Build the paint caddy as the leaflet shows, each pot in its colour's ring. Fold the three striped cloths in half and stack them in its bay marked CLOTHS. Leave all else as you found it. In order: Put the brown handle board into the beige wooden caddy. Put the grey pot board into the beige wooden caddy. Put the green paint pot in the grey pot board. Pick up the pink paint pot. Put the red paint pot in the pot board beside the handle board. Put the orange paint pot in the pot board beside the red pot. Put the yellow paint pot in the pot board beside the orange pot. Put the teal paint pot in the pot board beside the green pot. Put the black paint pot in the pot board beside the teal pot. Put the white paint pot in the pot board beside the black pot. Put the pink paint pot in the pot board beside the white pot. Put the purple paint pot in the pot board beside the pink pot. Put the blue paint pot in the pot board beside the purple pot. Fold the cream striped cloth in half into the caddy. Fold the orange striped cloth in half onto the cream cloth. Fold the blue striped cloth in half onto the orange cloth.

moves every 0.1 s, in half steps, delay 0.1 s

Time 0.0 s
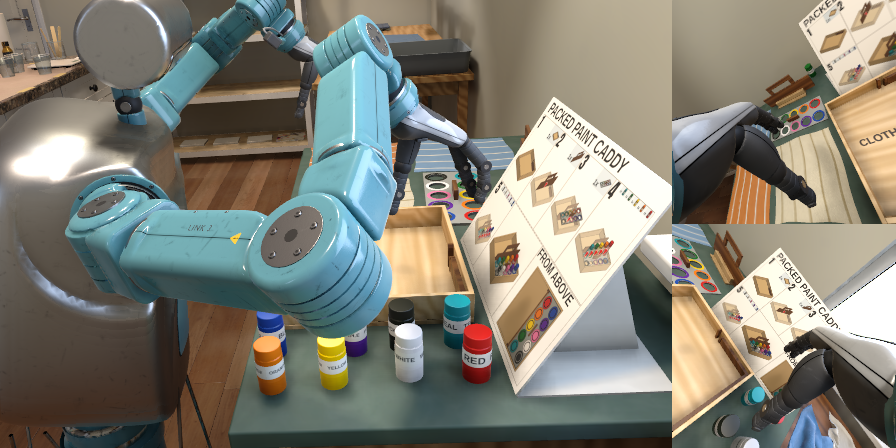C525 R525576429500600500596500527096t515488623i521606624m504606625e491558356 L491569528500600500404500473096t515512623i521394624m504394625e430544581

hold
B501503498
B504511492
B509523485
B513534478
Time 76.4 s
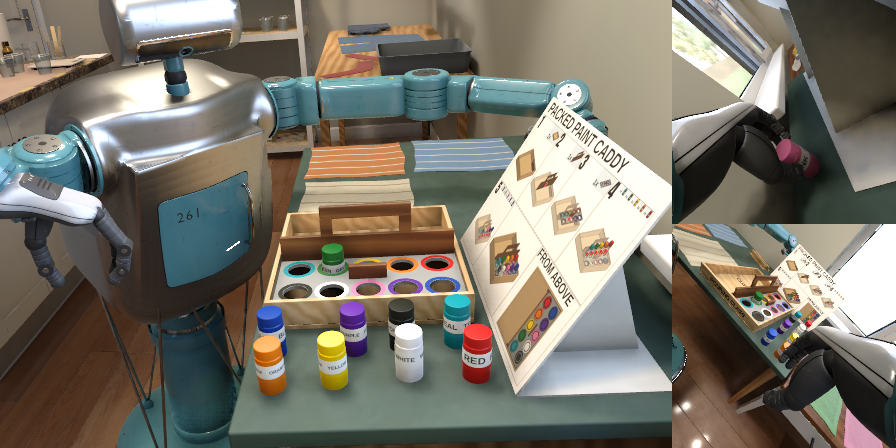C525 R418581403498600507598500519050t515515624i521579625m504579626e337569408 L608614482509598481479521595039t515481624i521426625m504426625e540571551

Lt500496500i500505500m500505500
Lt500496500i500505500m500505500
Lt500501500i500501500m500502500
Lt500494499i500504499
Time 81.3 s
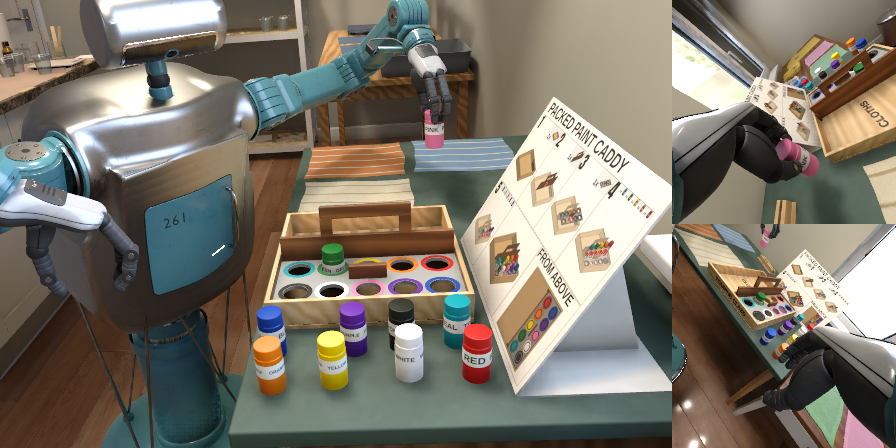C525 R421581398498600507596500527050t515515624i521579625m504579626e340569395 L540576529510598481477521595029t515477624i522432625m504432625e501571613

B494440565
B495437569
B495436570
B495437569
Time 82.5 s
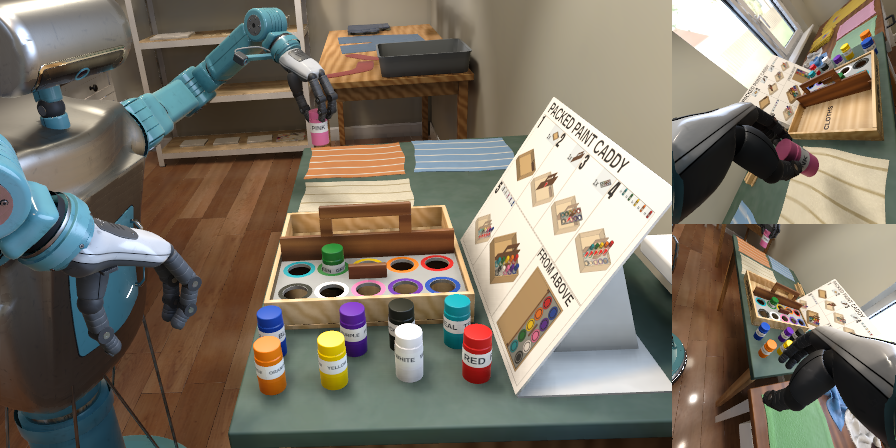C525 R444581373495600505571500571050t515515624i521579625m504579626e374569331 L484576545518598489433521571029t515477624i522432625m504432625e408571600

hold
hold
hold
hold
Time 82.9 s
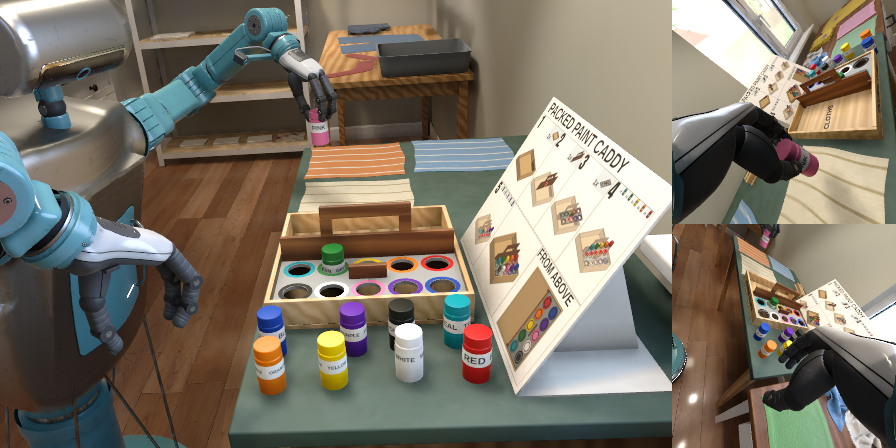C525 R444581374495600505571500571050t515515624i521579625m504579626e374569332 L484576546518598489433521571029t515477624i522432625m504432625e408571601

hold
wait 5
R509502503500502500500 Lt502484496
R521502507500504500500
R535504513500508500500
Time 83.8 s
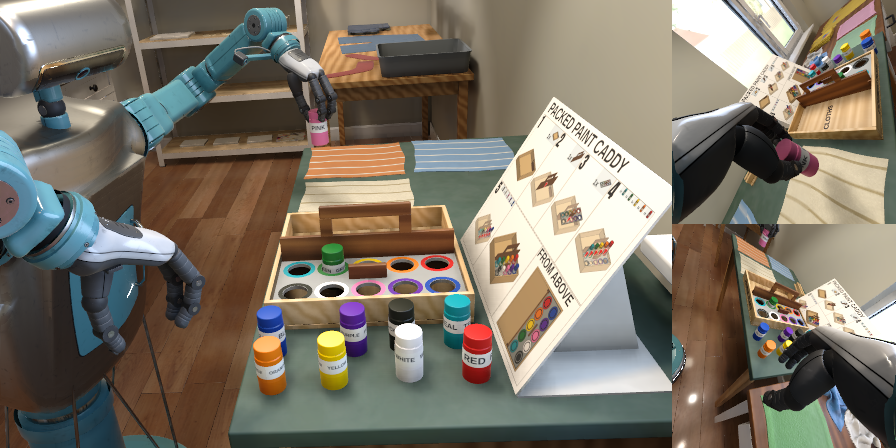C525 R445581374495600505571500570050t515515624i521579625m504579626e375570332 L484576546518598489433521571029t515477624i522432625m504432625e408571600

R548506518502510500500
R560506522502512500500
R573508524502516502500i500501500
R580510529502518502500
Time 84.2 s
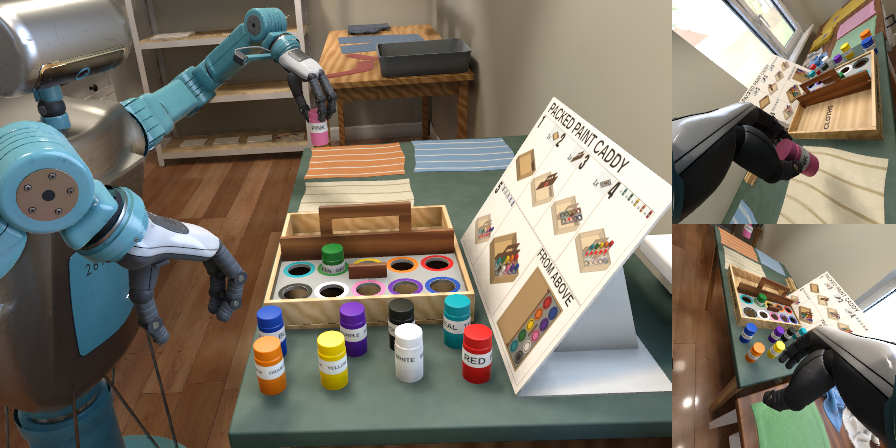C525 R457583378495600507577500564050t515515624i521579625m504579626e385572332 L484576546518598489433521571029t516477624i522432625m504432625e408571600

R584510531502518500500
R584510531500518500500
R584510529500518500500
R584510529502518500500
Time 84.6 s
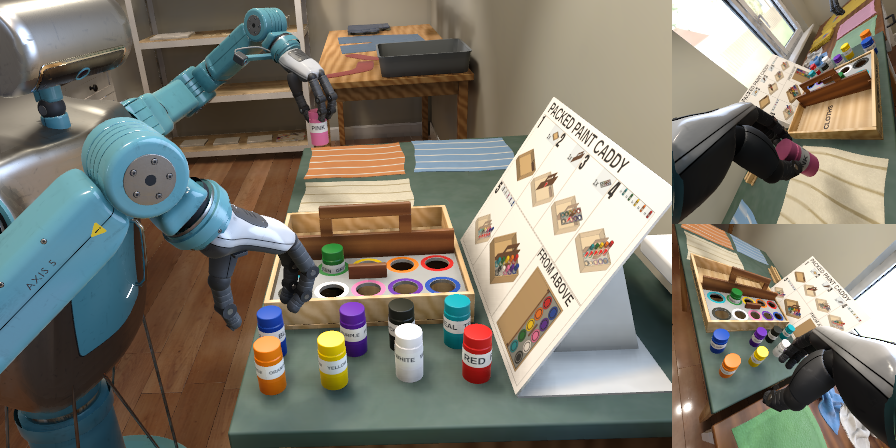C525 R474585385494599508585501553050t515515624i521580625m504579626e403575337 L484576546518598489433520571029t516477624i522432625m504432625e408571600

R584510529502520498500t500499500m500501500e562496532
R584510531502520498500e559494535
R584510531502518500500
R584510529502518500500
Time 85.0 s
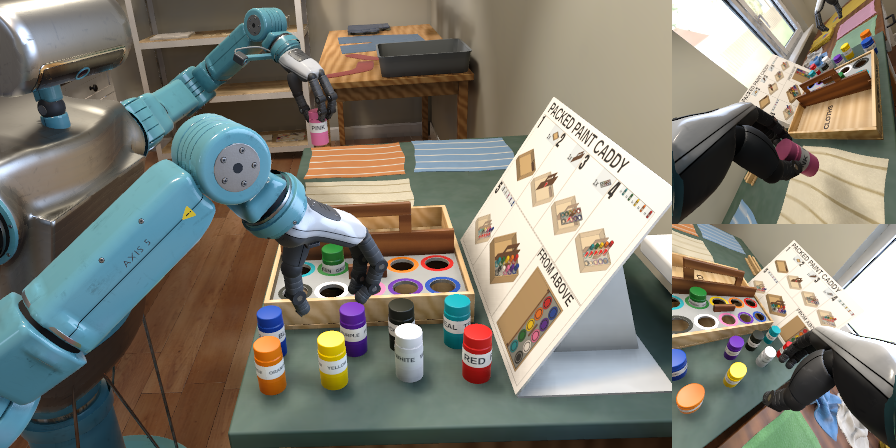C525 R492587391495599511591500541051t515514624i521580625m504580626e417575344 L484576546518598489433520571029t516477624i522432625m504432625e408571600

R584512529502518500500
R584510529502518500500
R584510529502518500500
R579518525500518498500
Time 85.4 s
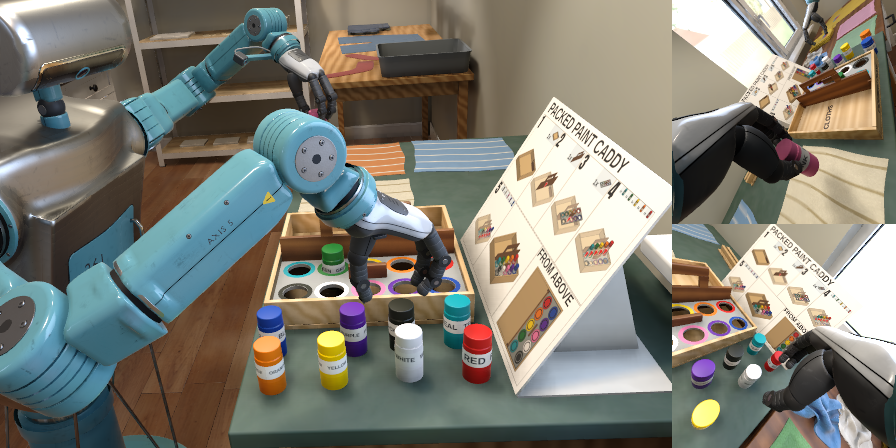C525 R510589398495599513596501529051t515514624i521580625m504580626e430574355 L484576546518598489433520571029t516477624i522432625m504432625e408571600

R577528522500518498500
R570540517500516498500
R561548512500514498500
R550548508500512498500
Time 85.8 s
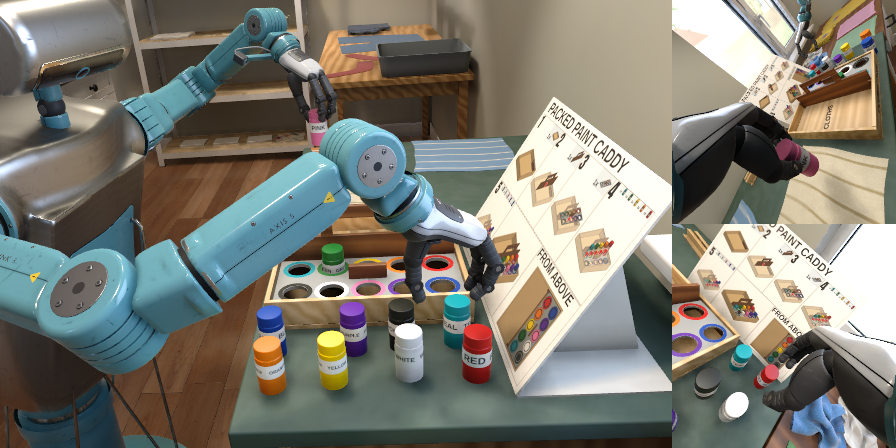C525 R524594402497599513598501518051t515514624i521580625m504580626e439573368 L484576546518598489433520571029t516477624i522432625m504432625e408571600

R539544504500510500500
R527532504500508500500
R519522503
R510510500500502498500
